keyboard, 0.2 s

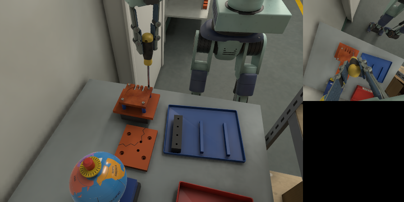R -24 319 502, 0 100 -1, 91 1 42, 32. Base. Camera 589, -2 75 66, 100 3 0

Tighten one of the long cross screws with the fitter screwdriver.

> d2 s1 e22 x9
